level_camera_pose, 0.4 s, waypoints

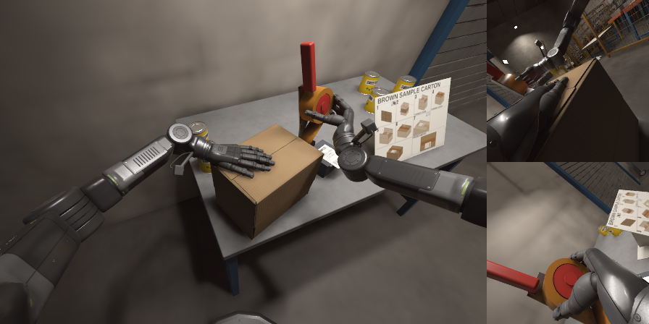R 235 371 582, -64 -9 77, 77 -5 64, 96, tips 10 -10 123, 21 109 123, 3 107 126, -13 104 122, -27 97 106. L -3 533 429, 45 89 -5, -88 46 11, 30, tips 56 -104 75, 27 -144 97, 4 -153 102, -18 -145 98, -40 -123 85. Base. Head 5 47. Camera 706, 0 73 68, 100 0 0
R559593395436491577577495564096t500500500i500500500m500500500r500500500l500500500 L499633357545589495412546511030t500500500i500500500m500500500r500500500l500500500 B500500500 E500500

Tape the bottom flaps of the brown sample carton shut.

R557587395436491577577492563088t512517502i496476506m501479500r501494501l500501499 L499635357543590495410543510029t499500501i499498494m499503504r500502502 E496500
